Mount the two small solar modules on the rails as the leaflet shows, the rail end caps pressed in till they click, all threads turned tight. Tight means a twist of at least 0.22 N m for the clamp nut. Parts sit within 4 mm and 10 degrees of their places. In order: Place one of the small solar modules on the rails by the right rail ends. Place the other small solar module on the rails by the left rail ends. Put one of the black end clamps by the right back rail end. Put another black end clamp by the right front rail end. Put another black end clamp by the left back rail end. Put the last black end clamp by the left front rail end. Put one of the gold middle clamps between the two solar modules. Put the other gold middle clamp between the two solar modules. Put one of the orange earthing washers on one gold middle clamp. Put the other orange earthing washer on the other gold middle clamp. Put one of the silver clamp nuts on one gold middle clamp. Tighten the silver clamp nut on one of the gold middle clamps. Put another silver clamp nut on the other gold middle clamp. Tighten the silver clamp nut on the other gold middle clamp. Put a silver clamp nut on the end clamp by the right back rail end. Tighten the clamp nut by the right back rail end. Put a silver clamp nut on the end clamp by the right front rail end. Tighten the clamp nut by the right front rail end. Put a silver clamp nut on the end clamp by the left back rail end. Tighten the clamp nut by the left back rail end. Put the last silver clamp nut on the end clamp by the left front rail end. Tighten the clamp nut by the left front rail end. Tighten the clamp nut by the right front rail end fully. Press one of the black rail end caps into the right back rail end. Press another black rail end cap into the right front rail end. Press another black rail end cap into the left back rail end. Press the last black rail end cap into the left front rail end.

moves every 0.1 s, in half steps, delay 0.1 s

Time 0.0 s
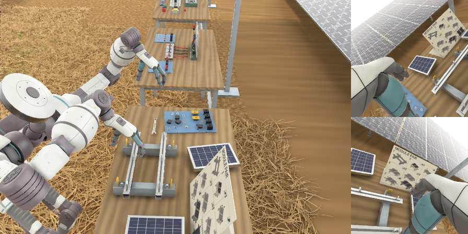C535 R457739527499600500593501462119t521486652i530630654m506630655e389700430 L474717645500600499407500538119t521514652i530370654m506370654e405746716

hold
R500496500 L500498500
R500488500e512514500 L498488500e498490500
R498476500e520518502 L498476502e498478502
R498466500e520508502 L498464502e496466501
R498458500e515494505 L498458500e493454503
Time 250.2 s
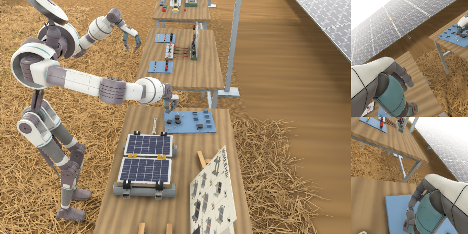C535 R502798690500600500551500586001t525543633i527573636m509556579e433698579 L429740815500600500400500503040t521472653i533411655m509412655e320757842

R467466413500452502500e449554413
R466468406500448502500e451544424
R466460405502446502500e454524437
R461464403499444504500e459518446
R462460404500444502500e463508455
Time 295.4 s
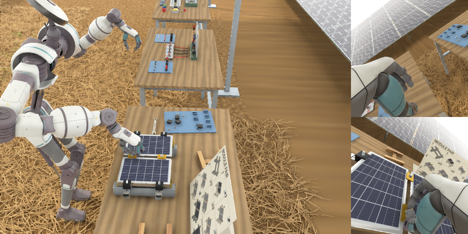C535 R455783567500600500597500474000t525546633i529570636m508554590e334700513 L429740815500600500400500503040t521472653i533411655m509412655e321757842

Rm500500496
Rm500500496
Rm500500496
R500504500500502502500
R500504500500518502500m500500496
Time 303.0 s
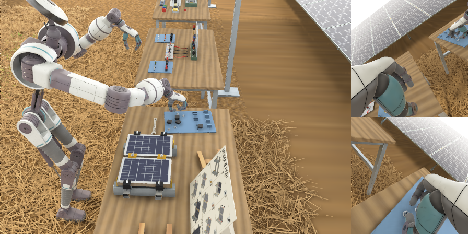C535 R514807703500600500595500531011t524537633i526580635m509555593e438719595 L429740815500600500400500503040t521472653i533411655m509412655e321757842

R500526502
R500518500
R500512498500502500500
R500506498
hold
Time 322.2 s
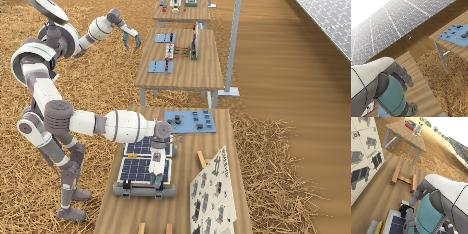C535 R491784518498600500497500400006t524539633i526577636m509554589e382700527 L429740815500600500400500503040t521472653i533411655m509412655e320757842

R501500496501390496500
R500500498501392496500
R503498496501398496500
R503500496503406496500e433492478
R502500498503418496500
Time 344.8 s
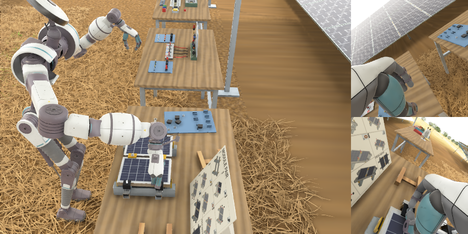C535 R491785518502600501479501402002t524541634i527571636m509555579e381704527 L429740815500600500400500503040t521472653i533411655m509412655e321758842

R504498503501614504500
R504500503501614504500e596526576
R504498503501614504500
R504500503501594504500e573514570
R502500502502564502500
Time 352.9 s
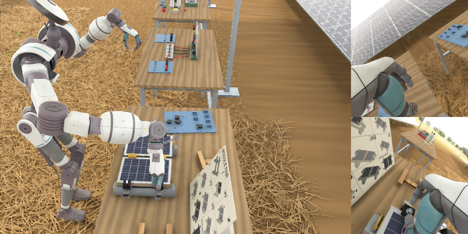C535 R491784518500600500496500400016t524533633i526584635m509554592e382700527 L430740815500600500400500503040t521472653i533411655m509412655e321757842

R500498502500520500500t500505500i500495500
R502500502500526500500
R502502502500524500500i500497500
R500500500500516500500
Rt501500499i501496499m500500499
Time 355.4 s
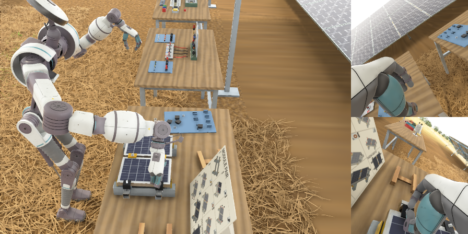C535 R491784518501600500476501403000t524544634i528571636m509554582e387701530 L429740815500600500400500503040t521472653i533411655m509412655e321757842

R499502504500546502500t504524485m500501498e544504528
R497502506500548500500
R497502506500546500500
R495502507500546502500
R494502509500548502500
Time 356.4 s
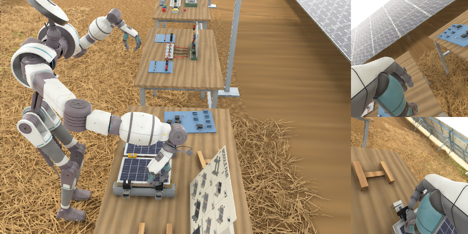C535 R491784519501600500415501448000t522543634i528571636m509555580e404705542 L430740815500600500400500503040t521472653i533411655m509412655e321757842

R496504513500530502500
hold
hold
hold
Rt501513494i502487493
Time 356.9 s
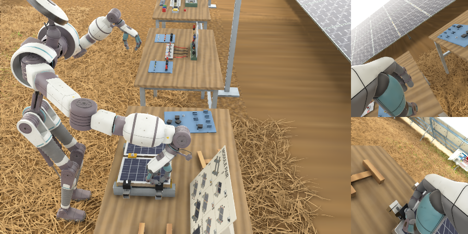C535 R491784520500600500406500467000t525543634i528571636m509555580e408707546 L429740815500600500400500503040t521472653i533411655m509412655e320757842

Rt501500500i500499500
Rt500499500i500501500
hold
Rt499498500i500502500
R500500498t500498500i500503500m500500501
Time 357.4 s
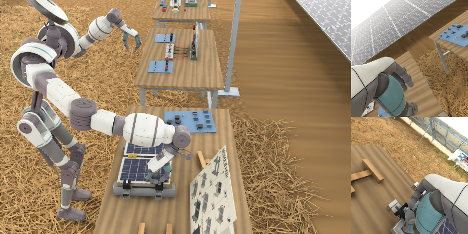C535 R491784521500600500406500467000t525543634i527571636m509555580e408708546 L429740815500600500400500502040t521472653i533411655m509412655e320757842

Rt499495500i499506500m500499506
Rt500493499i499508499m500500507
Rt500491500i499509499m500500508
Rt500495500m500500507
Ri499504500m500500505
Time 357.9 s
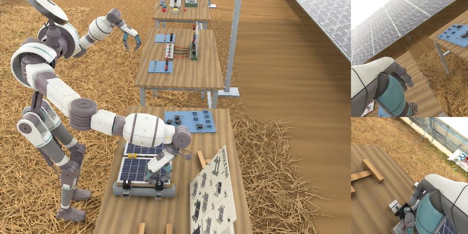C535 R491784520500600500406500467012t524535633i526580635m509554587e408708546 L429740815500600500400500503040t521472653i533411655m509412655e321757842

Rm500500503
hold
hold
R503500494500492500500
R506502489500480500500
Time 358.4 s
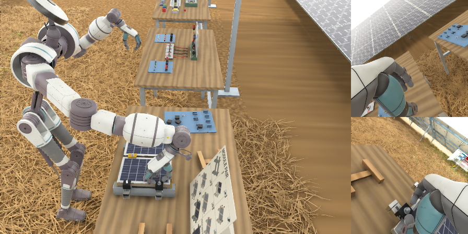C535 R491784520500600500406500465016t524533634i526584635m509554592e408708546 L429740815500600500400500503040t521472653i533411655m509412655e321757842

R504502491500458500500
R499500496500434500500
R496498497500422498500e441474447
R496498499500420498500
R498500500498420498500
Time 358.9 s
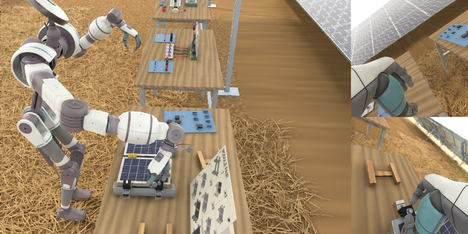C535 R491784519500600500434500425016t524533634i526584635m509554592e400705539 L429740815500600500400500503040t521472653i533411655m509412655e321757842

R500500500500420498500
R500500498500420500500e427482454
R501500496500420498500
R500500498500420498500
R498498498500426498500
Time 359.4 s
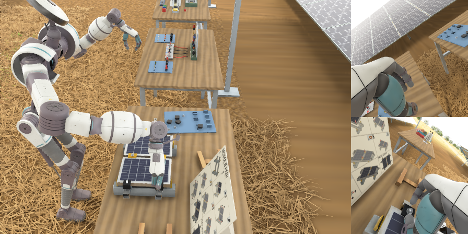C535 R491785518499600500501500400016t524533634i526584635m509554592e383700527 L430740815500600500400500503040t521472653i533411655m509412655e321758842

R500498498500454498500e453492479
hold
R504500501502498498500
hold
R500500498500500498500
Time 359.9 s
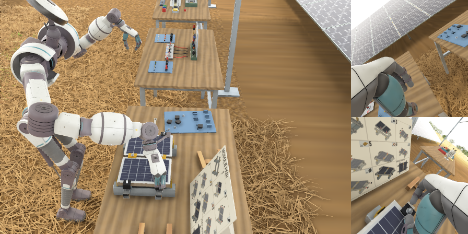C535 R491785519499600500529500404016t524533634i526584635m509554592e373699523 L430740815500600500400500503040t521472653i533411655m509412655e321757842

hold
hold
R500500500500492500500t500502500i500498500
R500500498500486500500t500505500i501495500
R500500498500482500500
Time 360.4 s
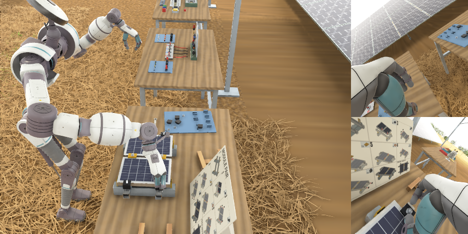C535 R491784518500600500532500405015t524534634i526583635m509554592e372699522 L429740815500600500400500503040t521472653i533411655m509412655e321757842

R500500500500484500500i501495500
R500500500500490500500i500495500
Rt500501500i500495500
Rt500502500i501495500
Rt500503500i501495500
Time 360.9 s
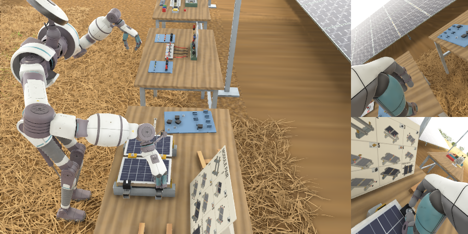C535 R491784518500600500541500409006t524538634i527575635m509554592e369700521 L429740815500600500400500503040t521472653i533411655m509412655e321757842

Rt500504500i501495500
Rt500504500i500495500
Rt500504500i499500500
Rt500504500
Rt501508495i502491495m500500499
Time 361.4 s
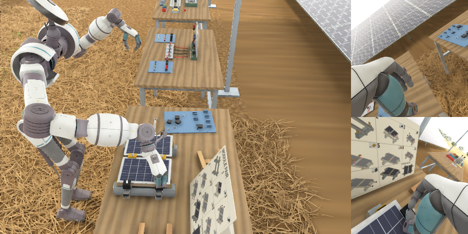C535 R491784518500600500541500409000t524543634i527571636m509554592e369700521 L429740815500600500400500503040t521472653i533411655m509412655e321757842

Rt502516490i504482490m500500496
Rt503523485i505476484
Ri505477485m500500496
Rt503523487i505477486m500500496
Rt502520489i504481489m500500496
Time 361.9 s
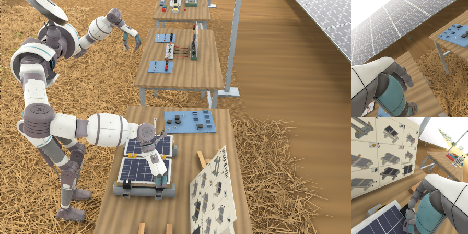C535 R491784518500600500541500409000t524543634i527570636m509554587e369700521 L429740815500600500400500503040t521472653i533411655m509412655e321757842

Rt503522488i505479487m500500496
R498502502500502500500t503524486i505477485m500500496
R496502501500518500500t503525485i505476484m500500496
R494502501500536500500m500500497
R492502501500546500500t504525484m500501497
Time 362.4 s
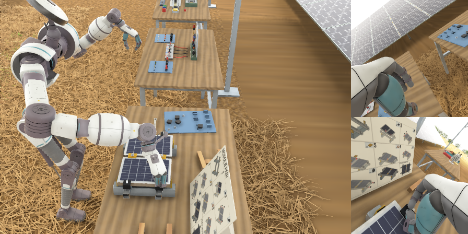C535 R491784518501600500529500404000t523543634i528570636m509555580e372700522 L429740815500600500400500502040t521472653i533411655m509412655e321757842

R491502503500548502500e540498517
R489502504500548502500e541498520
R489502504500548502500e543502522
R489502506500548500500e541504522
R487504506500546500500
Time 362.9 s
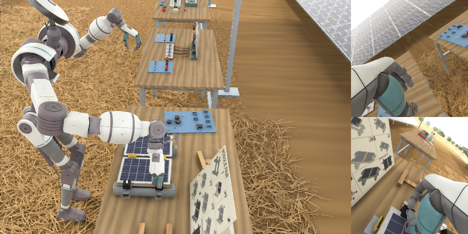C535 R491784518501600500488500401000t520543634i528570637m509555579e383700527 L430740815500600500400500502040t521472653i533411655m509412655e321757842

R487504506500530502500
hold
hold
hold
Rt504513493i501487492
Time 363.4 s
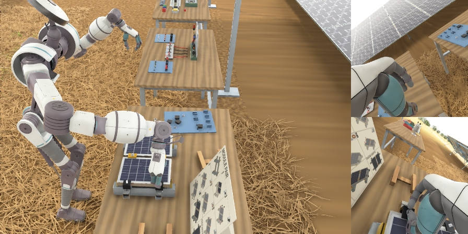C535 R491784518501600500476500403000t518543634i529570637m509555579e386701529 L430740815500600500400500503040t521472653i533411655m509412655e321757842

Rt499500500i500499500
Rt500499500i501500500
Ri501501500
R497500504500502500500t500498500i500502500
R502502500t501498500i500503500m500500502
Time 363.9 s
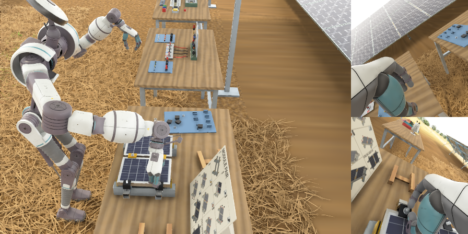C535 R489784519500600500475500403000t518542634i529570637m509555579e385701529 L429740815500600500400500503040t521472653i533411655m509412655e321757842

Rt503496499i499506499m500499507
Rt504494499i498508499m500500507
Rt504492500i498509499m500500507
Ri498507499m499500507
Rt502497500i499504500m499499506
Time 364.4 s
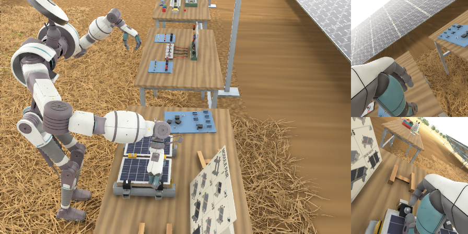C535 R489784519500600500475500403015t523533634i526582635m509555589e386701529 L429740815500600500400500503040t521472653i533411655m509412655e321757842

hold
Rm500500502
hold
hold
R500494500
R500484502
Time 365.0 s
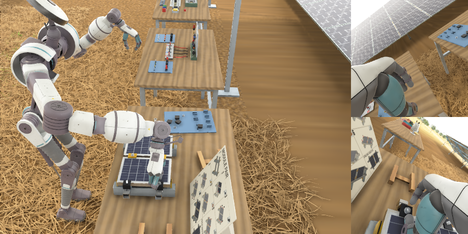C535 R489784519500600500475500403016t524533633i526583635m508554593e386701529 L429740815500600500400500503040t521472653i533411655m509412655e321757842

R502466511500492500500
R504454523500482500500t500502500i500498500
R510450546500468500500t500502499i500498499
R514456570500458500500t500507498i501494498m500500498e483480491
R516474592500450500500t500502500i500498500m500500501e489484494
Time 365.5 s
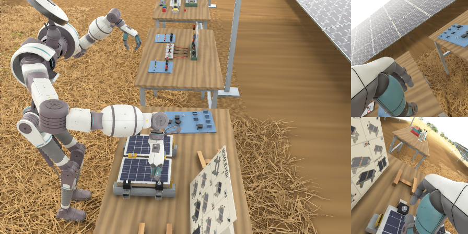C535 R491773528500600500495500400012t524536633i526581634m508554592e383697527 L429740815500600500400500503040t521472653i533411655m509412655e321757842

R520488605500446500500t500503499i500496499m500500499e494490497
R522498612502444500500t500497501i500501501m500500501e500496500
R522500612502444500500t500499500i500499500e506496503
R522500612502444500500t500499501i500502501e509498506
R522500612502444498500e515498509
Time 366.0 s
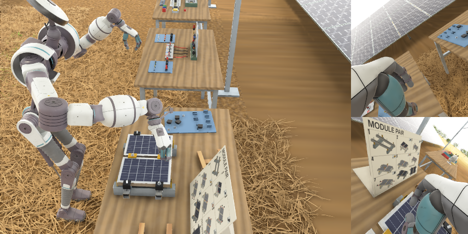C535 R496772553500600500539500408010t524536633i526579635m508554593e383696527 L429740815500600500400500503040t521472653i533411655m509412655e321757842

R522502612502444498500e515498509
R521502611502444500500e517500509
R522500612500444500500e522500512
R522502612500444498500e524500514
R522500612502444498500e527498517
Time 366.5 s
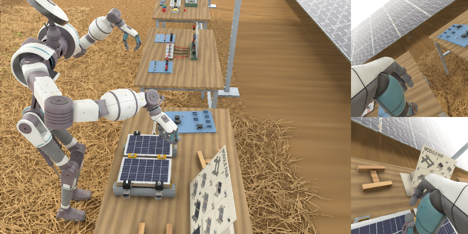C535 R502772585500600499582500443011t524536633i526580635m508554593e390695531 L429740815500600500400500503040t521472653i533411655m509412655e321757842

R522498614502444500500e533498522
R522502612502444500500e536502525
R524500612502444498500e534500524
R522506612502444500500e539500529
R522508612502444500500e545502534
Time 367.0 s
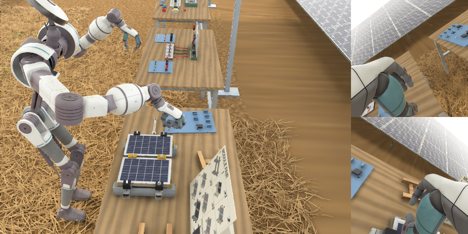C535 R508772615500600499600500490011t524536633i526580635m508554593e399695538 L429740815500600500400500503040t521472653i533411655m509412655e321757842

R523516610502444500500e548506539
R521528607504444501500e549510543
R523532608504444501500e550512548
R524536606502444498500e553516554
R522542606502444500500e554522559
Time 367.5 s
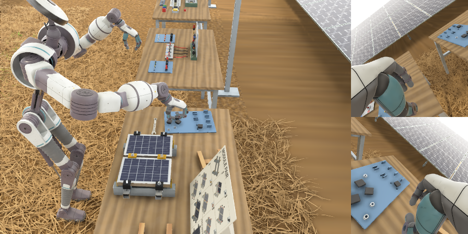C535 R513779643500600499592501540011t524536633i526580635m508554593e413697550 L429740815500600500400500502040t521472653i533411655m509412655e321757842

R522540606502444500500e557524565
R522540606502444500500e558532573
R522540606502444500500e555542579
R524536606502446498500e554552585
R521542607502446500500e550564594
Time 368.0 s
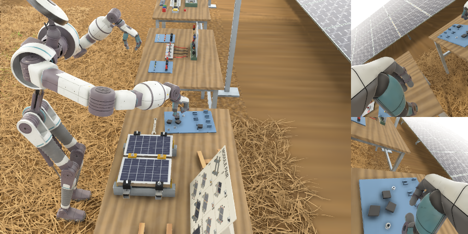C535 R518787668499600499564501577011t524536633i526580635m508554593e425702565 L429740815500600500400500503040t521472653i533411655m509412655e321757842

R520540605502444500500e548568604
R520536603500444498500e543562611
R516542590500452498500e535558608
R513538574500462498500e525546596
R510528545500476498500
